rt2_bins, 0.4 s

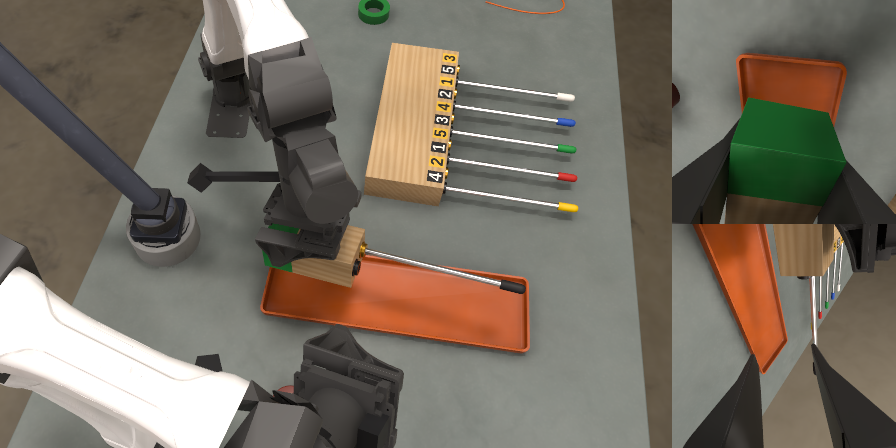R 266 -220 163, 40 75 -52, 1 56 83, 42. L 190 -56 101, 9 -19 -98, 27 95 -16, 60. Camera 270 -436 781, -2 52 -85, 100 4 1

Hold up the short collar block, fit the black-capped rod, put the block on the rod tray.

0 136 99 130 120 131 130 113 137 121 116 157 131 155 86
